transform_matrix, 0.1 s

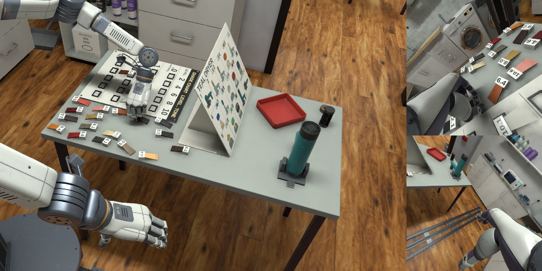R 418 -450 1087, 0 0 -100, 100 0 0, 96, tips 15 -12 123, 21 106 124, 4 106 125, -13 107 122, -28 104 102. L 513 191 822, 0 0 -100, 55 84 0, 13, tips 15 -26 124, 15 -66 126, 7 -44 74, -10 -40 66, -22 -39 60. Base. Camera 388 -856 1827, 25 64 -72, 96 -27 9
right matrix: 0.000 1.000 0.000 0.418 1.000 0.000 0.001 -0.450 0.001 0.000 -1.000 1.087; gripper: 0.096; thumb: 0.015 -0.012 0.123; index: 0.021 0.106 0.124; middle: 0.004 0.106 0.125; ring: -0.013 0.107 0.122; little: -0.028 0.104 0.102
left matrix: -0.838 0.545 0.005 0.513 0.545 0.838 -0.003 0.191 -0.006 0.000 -1.000 0.822; gripper: 0.013; thumb: 0.015 -0.026 0.124; index: 0.015 -0.066 0.126; middle: 0.007 -0.044 0.074; ring: -0.010 -0.040 0.066; little: -0.022 -0.039 0.060
base: 0.000 0.000 0.000

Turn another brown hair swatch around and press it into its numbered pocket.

right matrix: 0.000 1.000 0.000 0.418 1.000 0.000 0.001 -0.451 0.001 0.000 -1.000 1.087
left matrix: -0.838 0.545 0.005 0.513 0.545 0.838 -0.003 0.191 -0.005 0.000 -1.000 0.822; gripper: 0.000; thumb: 0.016 -0.033 0.123; index: 0.016 -0.059 0.123; middle: 0.007 -0.044 0.072; ring: -0.010 -0.040 0.065; little: -0.021 -0.039 0.058
